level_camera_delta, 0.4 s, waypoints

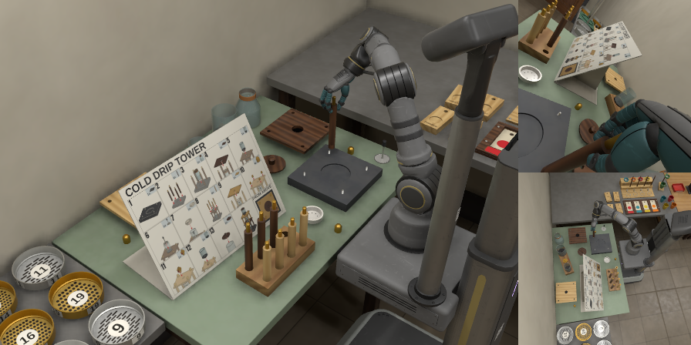R 206 1042 1564, -4 100 -2, -93 -5 -36, 14, tips 12 26 104, 19 52 105, 3 53 105. Base. Camera 1237, 0 63 77, 100 1 0

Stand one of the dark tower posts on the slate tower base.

R500502501500500500486t502506498i499494498m500500500
